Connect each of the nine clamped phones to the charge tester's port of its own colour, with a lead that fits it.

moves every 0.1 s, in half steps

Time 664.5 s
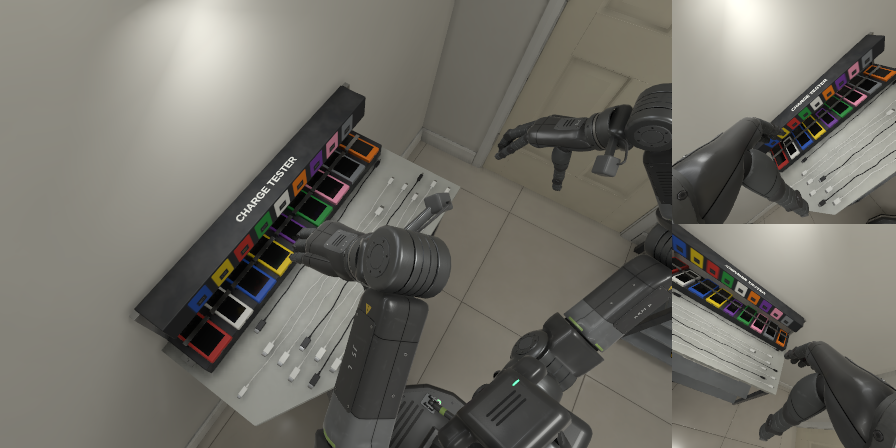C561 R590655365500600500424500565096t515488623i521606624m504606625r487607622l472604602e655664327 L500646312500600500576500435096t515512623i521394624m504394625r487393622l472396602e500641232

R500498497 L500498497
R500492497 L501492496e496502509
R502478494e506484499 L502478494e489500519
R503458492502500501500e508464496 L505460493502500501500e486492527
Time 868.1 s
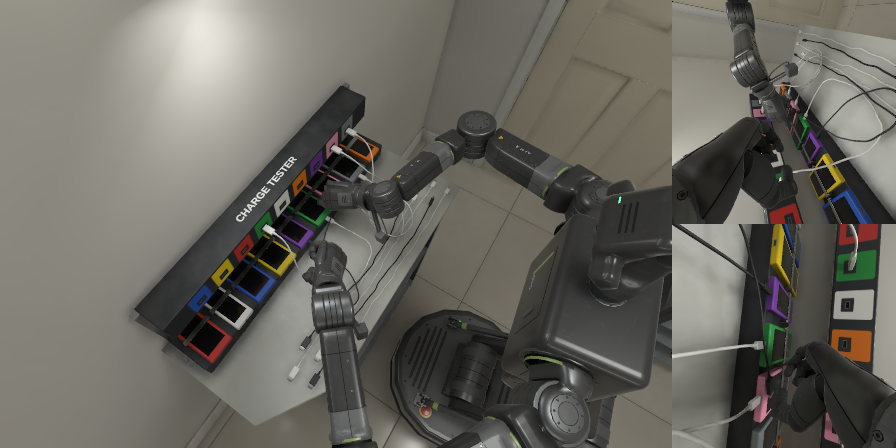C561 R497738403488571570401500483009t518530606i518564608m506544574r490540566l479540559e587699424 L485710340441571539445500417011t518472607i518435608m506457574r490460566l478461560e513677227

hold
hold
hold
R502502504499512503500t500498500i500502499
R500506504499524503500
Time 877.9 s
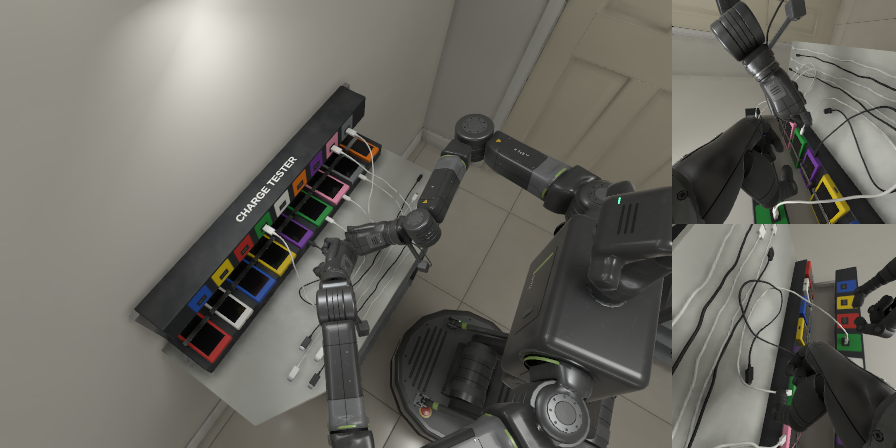C561 R512741372469577556413502450011t518528607i518565608m506543574r490540566l479540559e587702423 L492718347447571547434500425011t518472607i518435608m506457574r490460566l478461560e511681231

R577418555478482480500 L545544540500522500500
R576428562476482479500 L542548539500520500500
R575438567475480477500 L538550539500520500500e487526540
R569452575475478477500 L532554537500520500500e489528539
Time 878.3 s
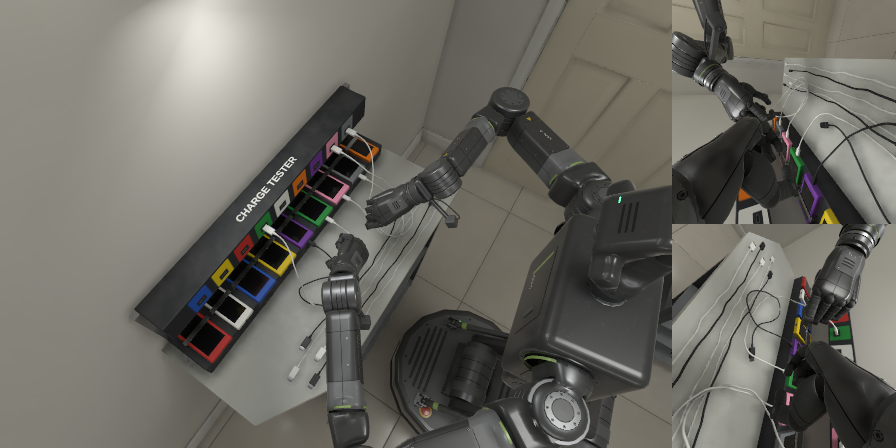C561 R527729383475588540421505439011t518528607i518565608m506543574r490540566l479540559e606692436 L500728354454571553424500435011t518472607i518435608m506457574r490460566l478461560e509686237

R563462580475478477500 L528556537500520500500e490534539
R555474586473478478500 L523560536500516500500e492540538
R552482590472480476500 L517562534500516500500e494544537
R552484588472478476500 L512560532501514502500e496544540
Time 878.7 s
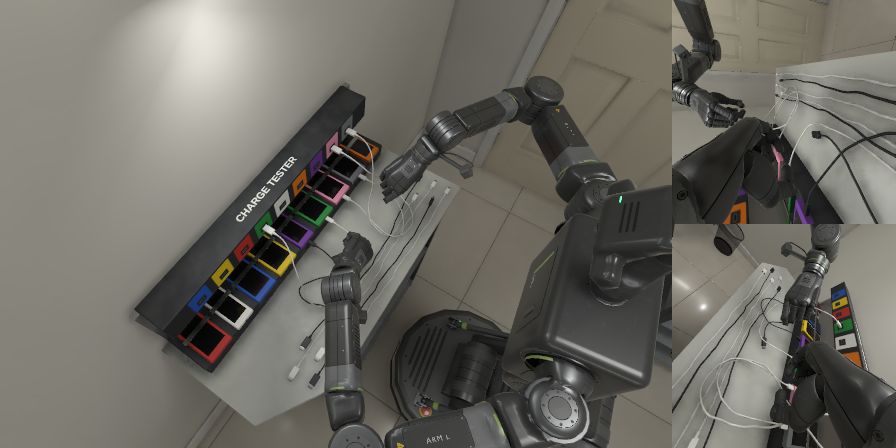C561 R536725397482596524430505429011t518528607i518565608m506543574r490540566l479540559e626688442 L504738361459571557418500442011t518472607i518435608m506457574r490460566l478461560e507693245

R552484584472478476500 L506556530502512499500e498540532
R549484578476478479500 L506548524502508499500e500538531
R542488570479482481500 L503542519500508500500
R534490554483486484500 L504530512
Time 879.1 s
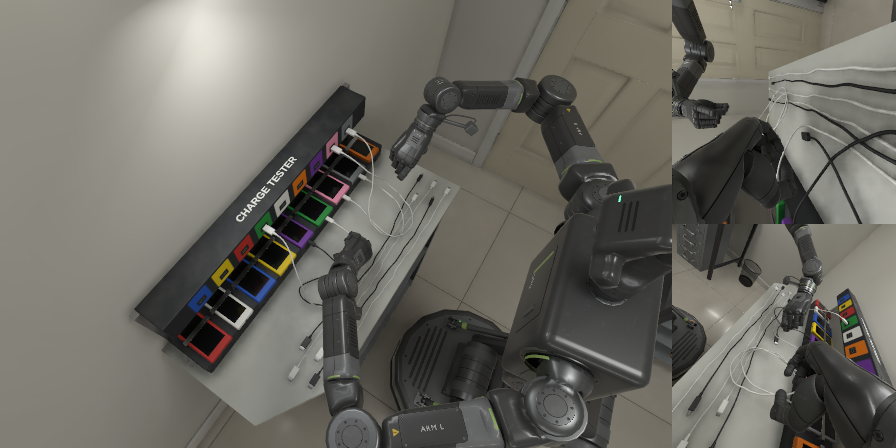C561 R546723413495600504441501419011t518528607i518565608m506543574r490540566l479540559e635689443 L505749367464571561414500449011t518472607i518435608m506457574r490460566l478461560e507700251

R524492539487490488500 L502522508500504500500
R514494520494494492500 L500510504
hold
hold
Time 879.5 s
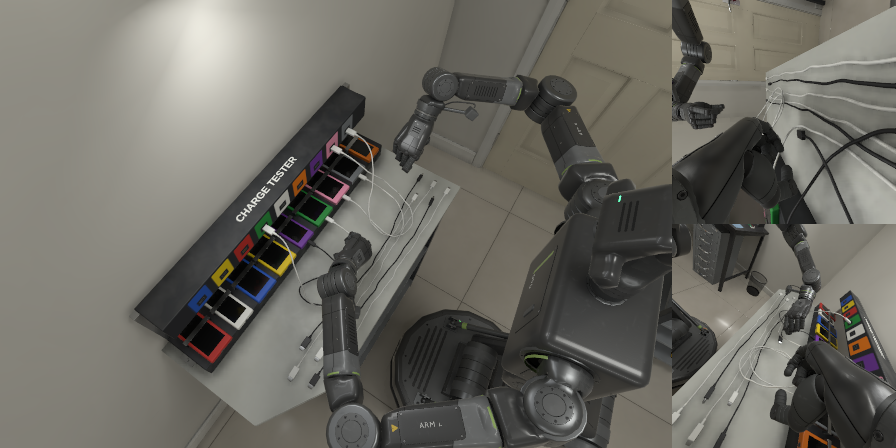C561 R549722417499600500444499417011t518528607i518565608m506543574r490540566l479540559e635689443 L505751368465571561414500450011t518472607i518435608m506457574r490460566l478461560e507703252

R501498497500500500500
R501498497
hold
hold
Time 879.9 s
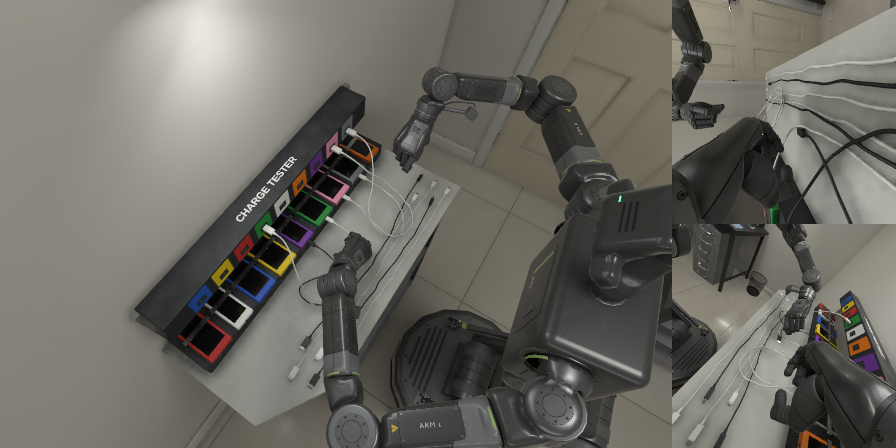C561 R549722417499600499444499417011t518528607i518565608m506543574r490540566l479540559e635689443 L505751368465571561414500450011t518472607i518435608m506457574r490460566l478461560e507703252

hold
R499498494 L500498496
L499498494
hold
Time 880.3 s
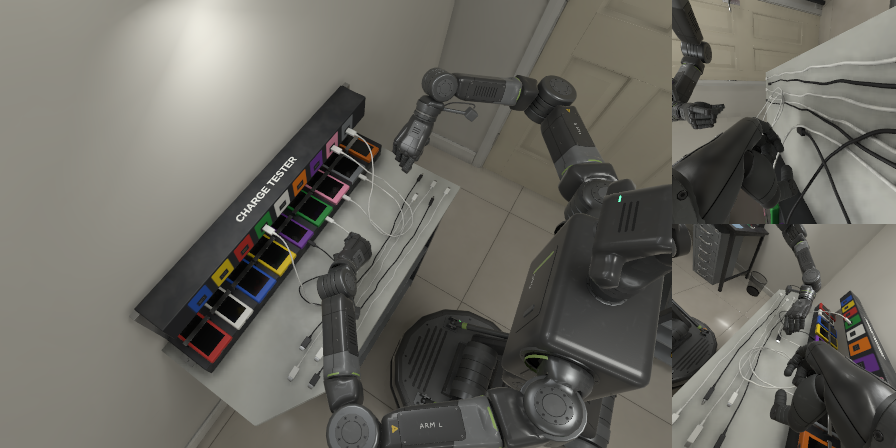C561 R549722417499600500444499417011t518528607i518565608m506543574r490540566l479540559e635689443 L505751367465571561414500450011t518472607i518435608m506457574r490460566l478461560e507703252

hold
hold
hold
L503498496501508502500
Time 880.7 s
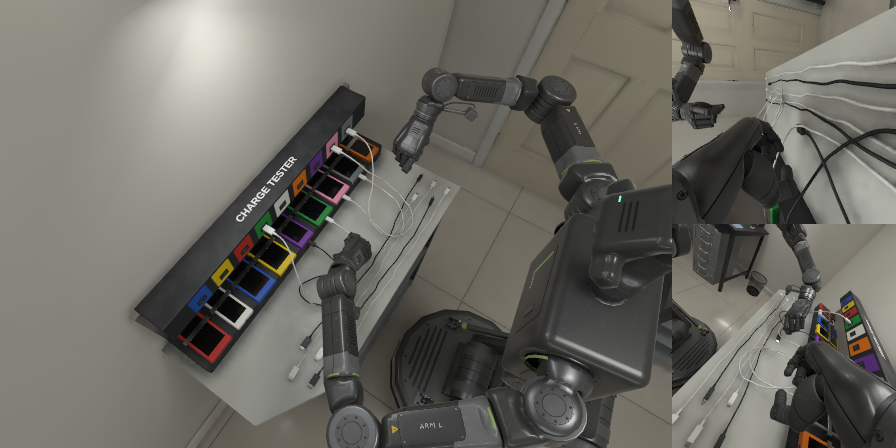C561 R549722417499600500444499417011t518528607i518565608m506543574r490540566l479540559e635689443 L505751367465571561414500450011t518472607i518435608m506457574r490460566l478461560e507703252

L503502492501518502500
L502504490500526500500
L504506489500530500500
L502506490500532500500
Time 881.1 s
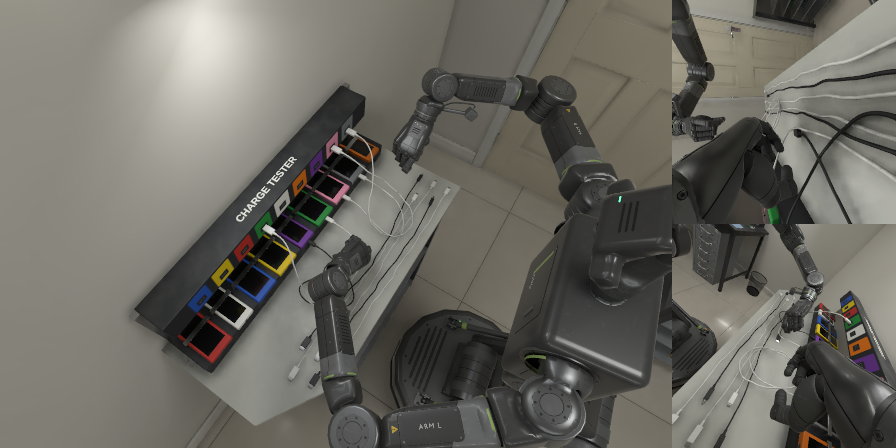C561 R549722417499600500444499417011t518528607i518565608m506543574r490540566l479540559e635689443 L505752366475571566406500465011t518472607i518435608m506457574r490460566l478461560e508707253

L503508487500532500500
L501506488500532500500e501508520
L504506489500532500500
L502504490500534500500
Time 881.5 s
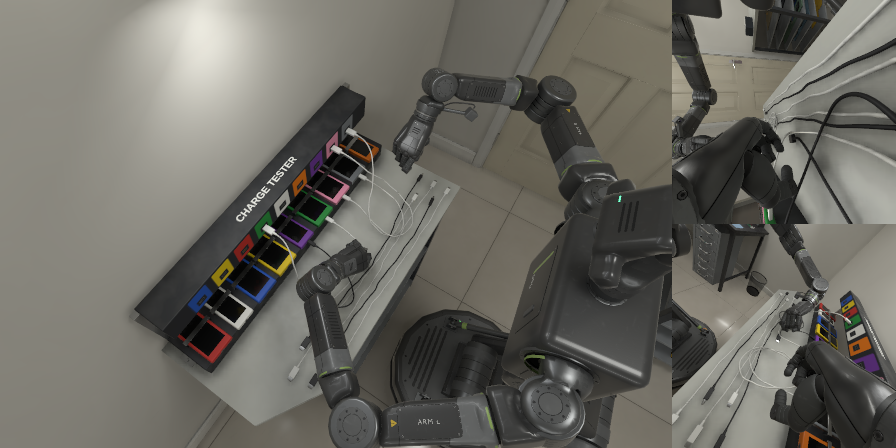C561 R549722417499600500444499417011t518528607i518565608m506543574r490540566l479540559e635689443 L506754365488571570402500483011t518472607i518435608m506457574r490460566l478461560e508709256

L504506489500534500500
L504508489500532500500
L504508489500532500500
L502512490500532500500
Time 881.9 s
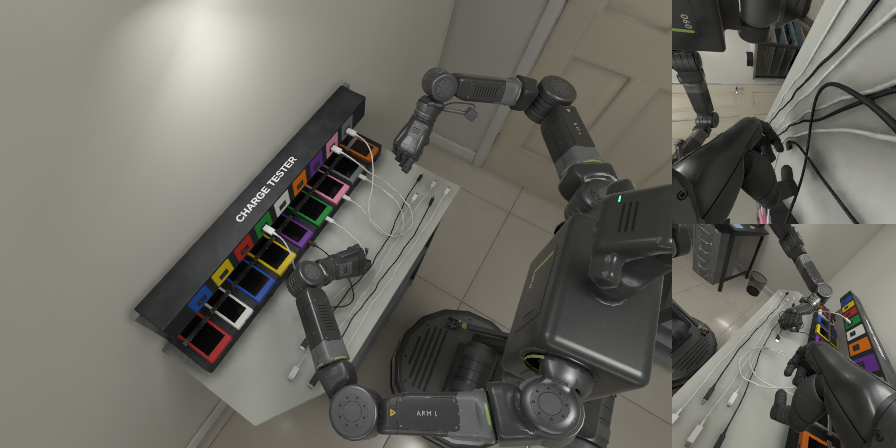C561 R549722417499600500444499417011t518528607i518565608m506543574r490540566l479540559e635689443 L507756363505571571400500507011t518472607i518435608m506457574r490460566l478461560e509711262

L503516492500532500500
L502522495500526500500
L501524497499520503500e504500534
L501522497498512501500
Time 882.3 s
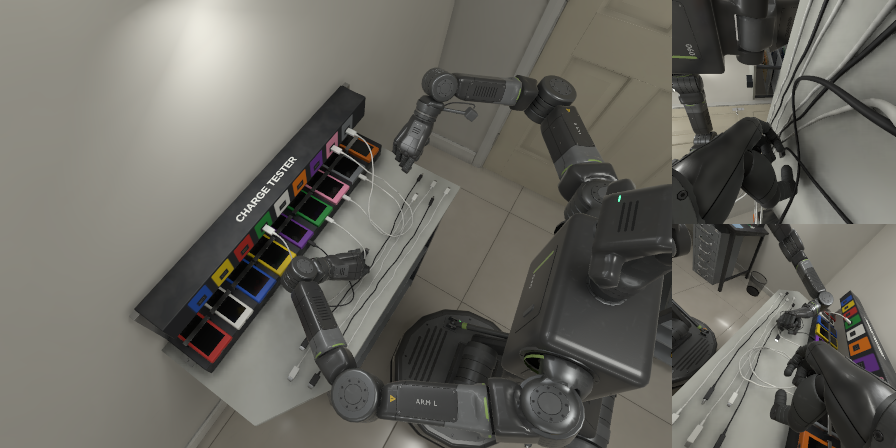C561 R549722417499600500444499417011t518528607i518565608m506543574r490540566l479540559e635689443 L508760362516571569403500523011t518472607i518435608m506457574r490460566l478461560e510712270

L503516496500510500500
L510510497500510500500
L517504498500514500500
L525502505498516501500
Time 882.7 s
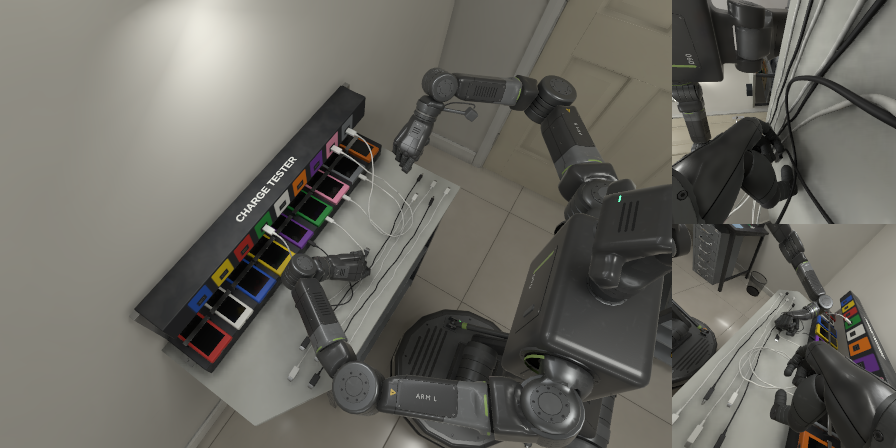C561 R549722417499600500444499417011t518528607i518565608m506543574r490540566l479540559e635689443 L510762362522571567405500531010t518472607i518436607m506457574r490460566l478461560e510712273

L526502511500520500500
L526500520501522502500i499498502
L523500524501524502500i499497502
L520502521
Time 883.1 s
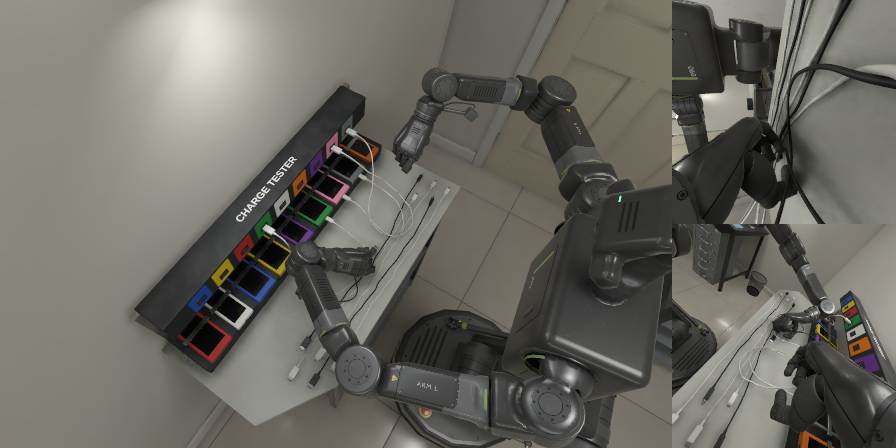C561 R549722417499600500444499417011t518528607i518565608m506543574r490540566l479540559e635689443 L514762366531571564410500544010t518471607i518436607m506457574r490460566l478461560e512712281

L515504517500508500500i499497502
L508506507
L504510503i499497502
hold
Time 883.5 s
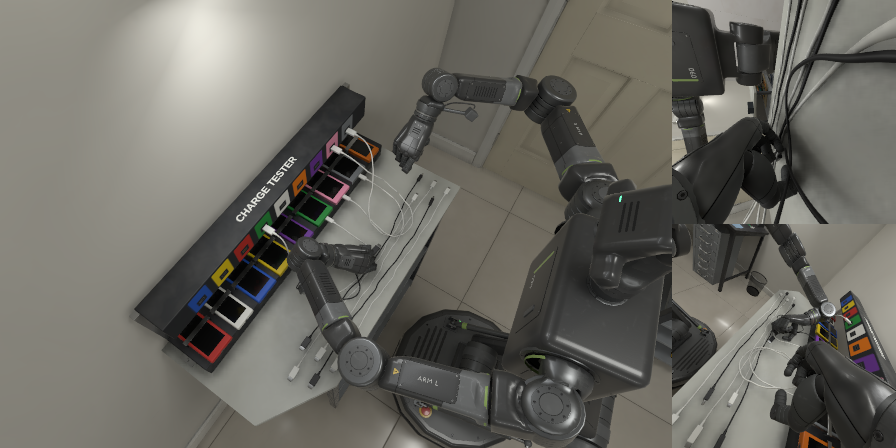C561 R549722417499600500444499417011t518528607i518565608m506543574r490540566l479540559e635689443 L516762368532570563411500546010t518471607i518435607m506457574r490460566l478461560e513712284

hold
hold
L500506500t500501500i499497503
L496504502
L491502509500494500500i499497503
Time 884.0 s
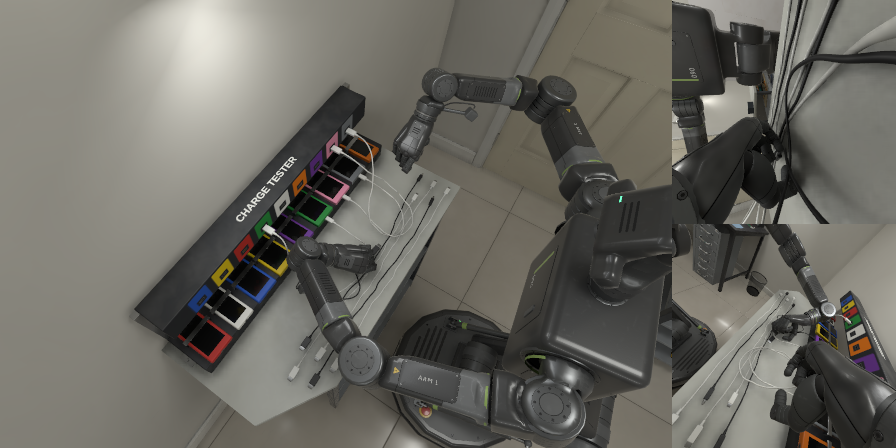C561 R549722417499600500444499417011t518528607i518565608m506543574r490540566l479540559e635689443 L515762368532571563411500546012t517472606i517434607m506457574r490460566l478461560e513712285

L487502518501490502500
L486504525501488502500
L486504530501488502500
L492504533501488502500i500502501
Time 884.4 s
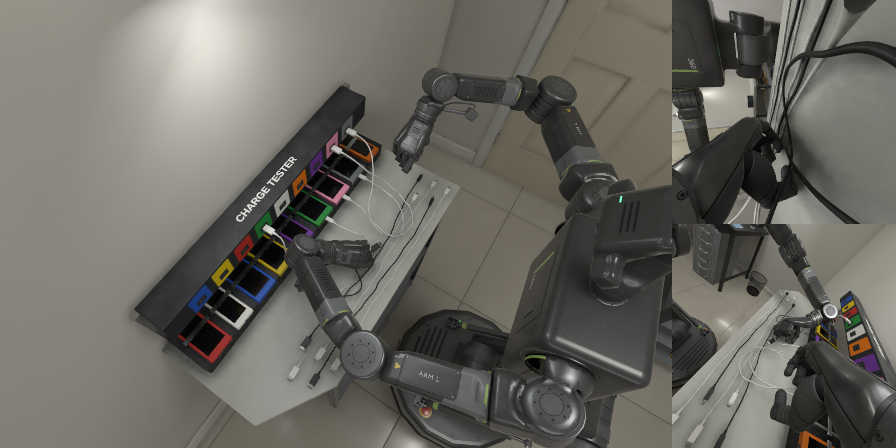C561 R549722417499600500444499417011t518528607i518565608m506543574r490540566l479540559e635689443 L513762372529570565409500541013t517472606i517431609m506457574r490460566l478461560e514712289

L497504533501488502500i500503500e508494525
L504504529e507494523
L507502523i500503500
L510502515501500502500
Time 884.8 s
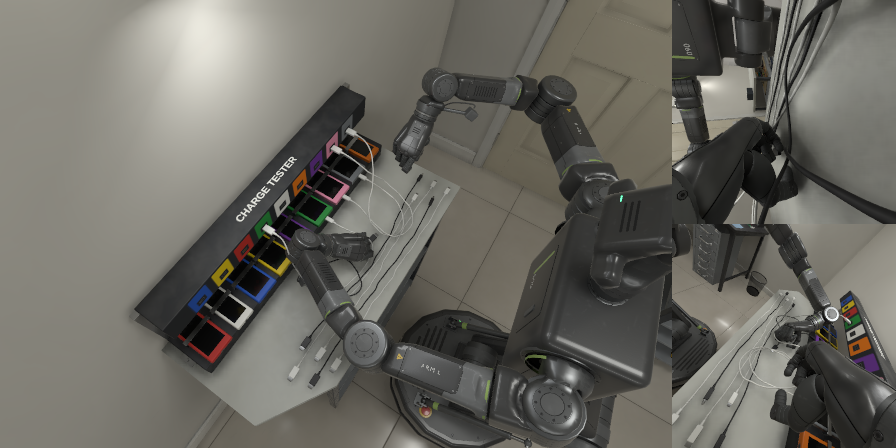C561 R549722417499600500444499417011t518528607i518565608m506543574r490540566l479540559e635689443 L513762377526571566407500536012t518472607i517434608m506457574r490460566l478461560e515711293

L510498506501502502500
L506492499501504502500i500500501
L504484494500504500500
L501472488500504500500i500499501
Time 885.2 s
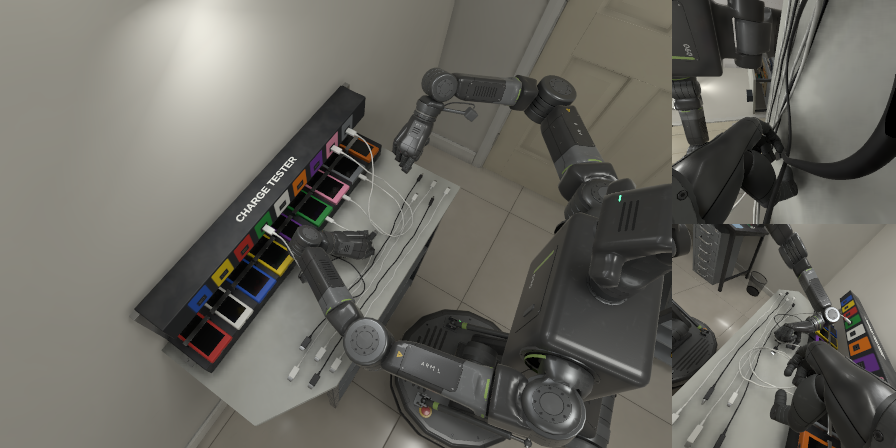C561 R549722417499600500444499417011t518528607i518565608m506543574r490540566l479540559e635689443 L514761378527571565408500538011t517472607i517435609m506457574r490460566l478461560e516710293

L503462487i500499500
L509454491501506502500i500499499
L521454498500508500500
L534464510500512500500
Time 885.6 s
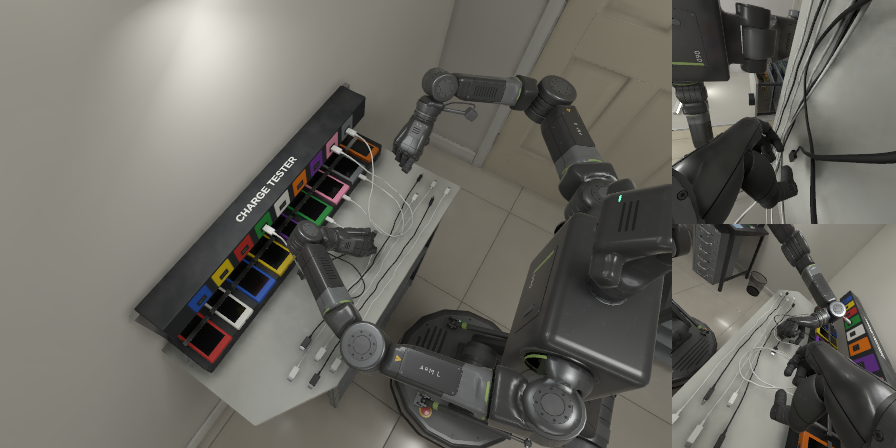C561 R549722417499600500444499417011t518528607i518565608m506543574r490540566l479540559e635689443 L515753377529571564409499542012t517472606i518434608m506457574r490460566l478461560e514707291

L546482519500514500500
L545494522500514500500
L536496518500510500500e510494529
L520496508
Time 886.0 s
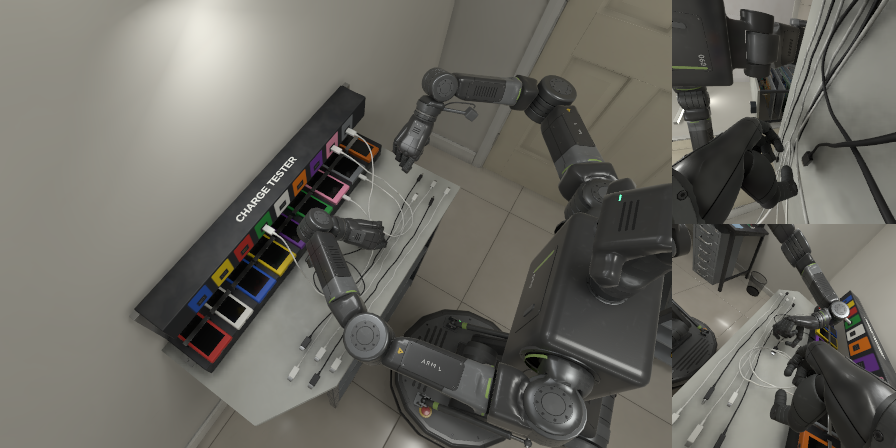C561 R549722417499600500444499417011t518528607i518565608m506543574r490540566l479540559e635689443 L523751380534571562413500549012t517472606i518434608m506457574r490460566l478461560e515707296

hold
hold
hold
hold
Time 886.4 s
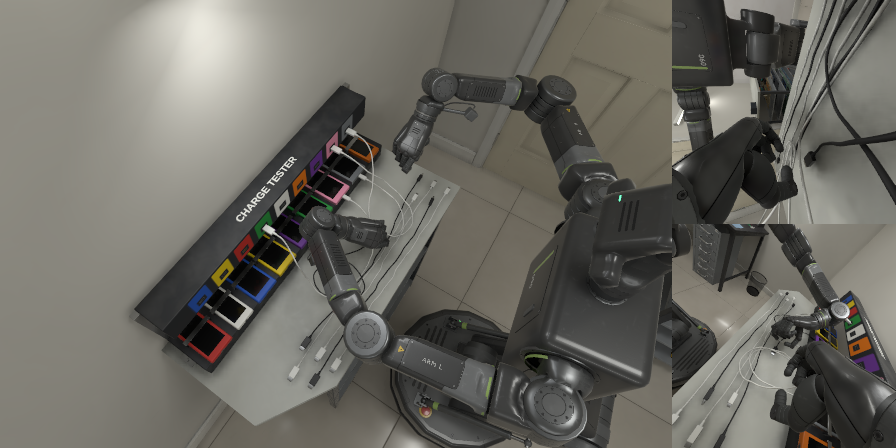C561 R549722417499600500444499417011t518528607i518565608m506543574r490540566l479540559e635689443 L524751381534571561413500549012t517472607i518434608m506457574r490460566l478461560e515706296

L500512500500504500500
L499526503502506499500
L497538504501508497500
L496540505502508499500
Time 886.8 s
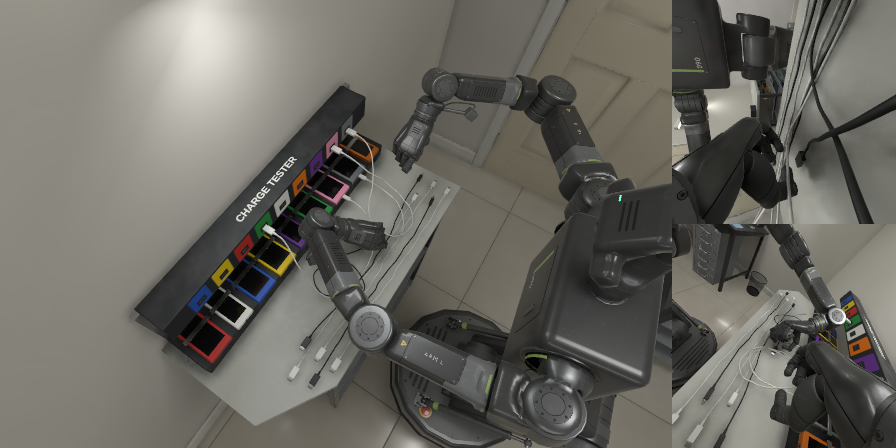C561 R549722417499600500444499417011t518528607i518565608m506543574r490540566l479540559e635689443 L524756382538570560415500553012t517472606i518434608m506457574r490460566l478461560e518708300

L498534501500506500500
L499526498
L500518496
L500514496
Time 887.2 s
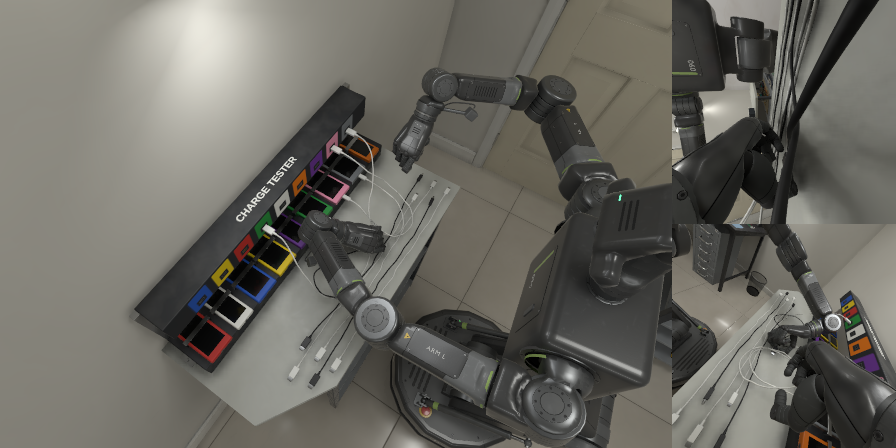C561 R549722417499600500444499417011t518528607i518565608m506543574r490540566l479540559e635689443 L523761382539570560416500554012t517472607i518434608m506457574r490460566l478461560e521710304

L501512497
L501510497
L501508497
hold
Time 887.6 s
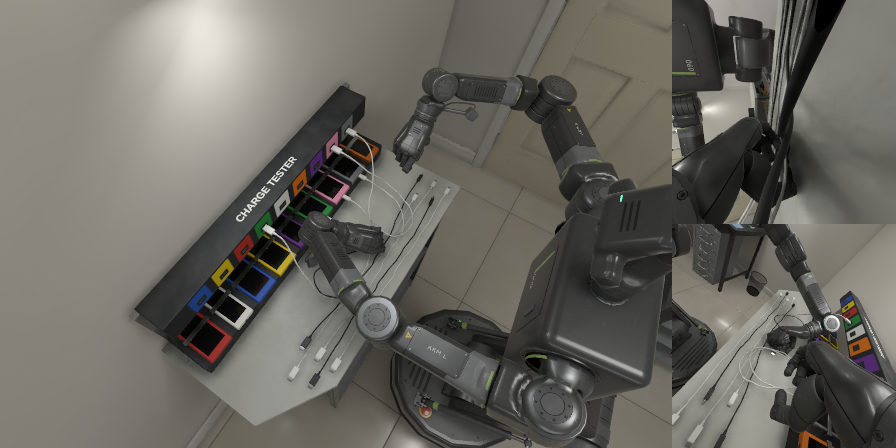C561 R549722417499600500444499417011t518528607i518565608m506543574r490540566l479540559e635689443 L523762382539570560416500554011t517472606i517434607m506457574r490460566l478461560e522710305

Lt501500501
hold
hold
Lt501496501i500504501
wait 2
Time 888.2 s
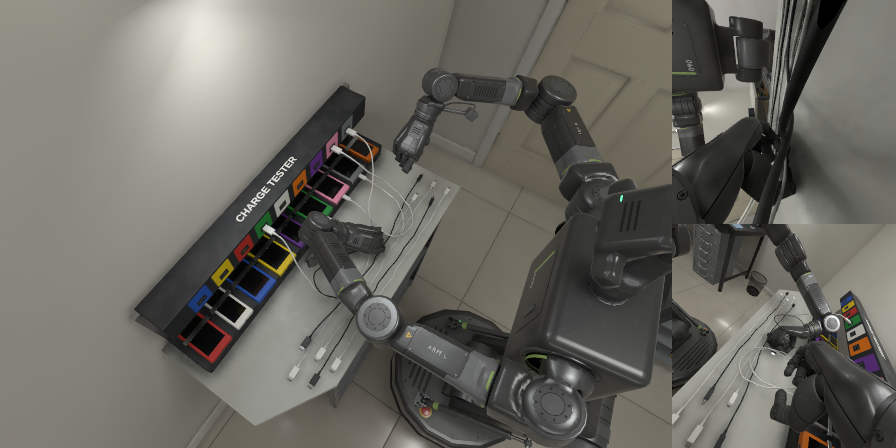C561 R549722417499600500444499417011t518528607i518565608m506543574r490540566l479540559e635689443 L523762382539570560416500554010t516470606i517435607m506457574r490460566l478461560e522710305

Lt501497500i500505500
Li501505500
hold
Lt501498500i501505500
Lt501501500i500501500
Lt502497498i501505498m500500498r500500498l501499498
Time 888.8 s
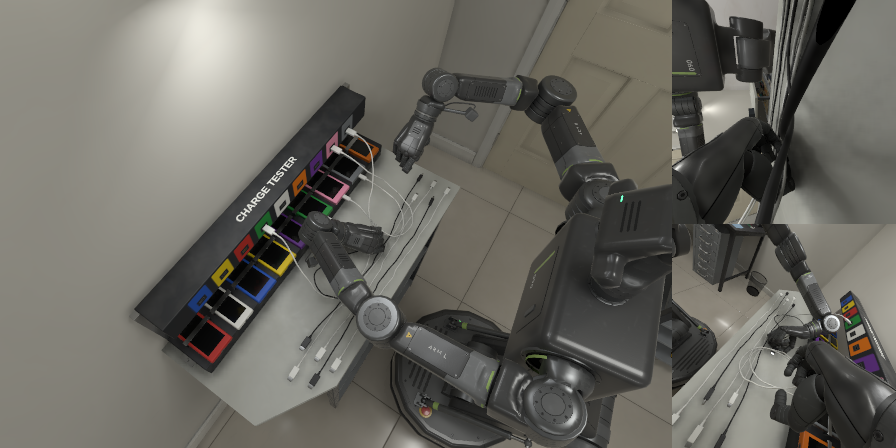C561 R549722417499600500444499417011t518528607i518565608m506543574r490540566l479540559e635689443 L524762382539570560416500554004t517467606i518438607m506457574r490460566l478461560e522710305

Lt502492496i502509496m500500497r500500497
Lt502490496i502511496m500500497l501500497
Li502510496m500500497r500500497l501500497
L498506496m500500497r500500497
